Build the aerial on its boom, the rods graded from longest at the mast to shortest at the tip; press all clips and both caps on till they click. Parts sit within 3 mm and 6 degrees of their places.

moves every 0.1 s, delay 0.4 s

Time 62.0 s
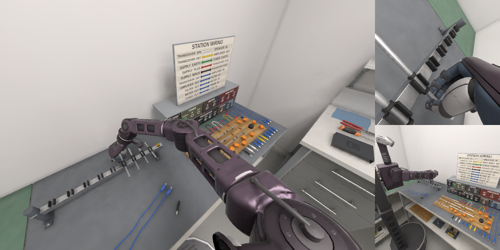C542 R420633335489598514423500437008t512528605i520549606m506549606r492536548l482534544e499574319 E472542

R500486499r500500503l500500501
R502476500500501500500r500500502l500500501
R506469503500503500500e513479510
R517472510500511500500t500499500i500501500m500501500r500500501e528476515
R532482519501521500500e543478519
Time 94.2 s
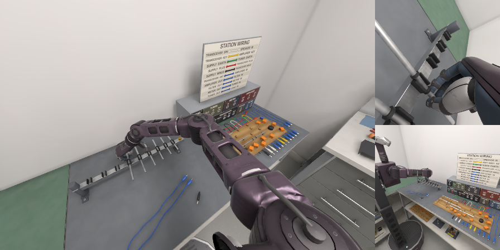C542 R426634338487596523413500450004t513532605i521548605m505549605r492535549l482534544e512573324 E472542

Ri499502500m500501500r500500503l500499504
Rr500500503
R500494499l500500503
R500485499i500499500
R503476500500501500500r500500502
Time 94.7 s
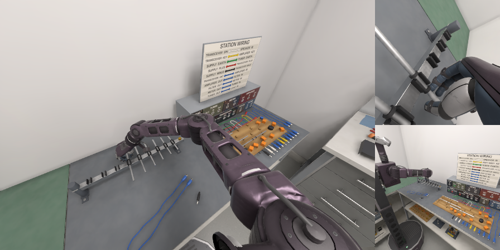C542 R426634338487596523413500450017t513525605i521554606m505555605r492535551l482533545e512573324 E472542

R508469503500502500500l500500501
R520472510500506500500t500499500i500501500m500501500
R535482519500512500500r500499501e535480509
R547492525500516500500
R551497526499518500500
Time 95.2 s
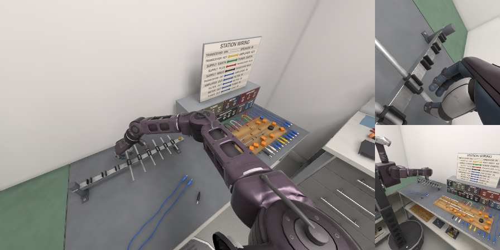C542 R427628338487596523413500451017t513525605i520554606m505554605r492534554l482533549e514569325 E472542

R553499525499518500500
R554500523500519499500
R554499523500519499500e544491494
R553500522500519500500e541491492
R553500520500519500500
